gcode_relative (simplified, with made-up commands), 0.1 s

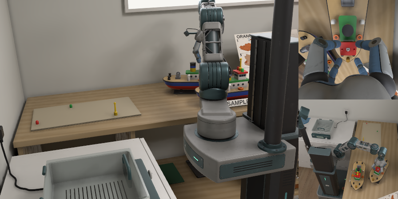R -149 -587 181, 0 -1 -100, -92 -38 0, 65, tips 0 -42 157, 41 0 157, 0 42 158, -42 0 157. Base. Camera 548 1013 557, -22 -92 -32, -97 25 -4

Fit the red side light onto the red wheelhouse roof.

G91 G1 X0.0 Y0.0 Z0.0 A0.0 B0.0 C0.0 S64.3
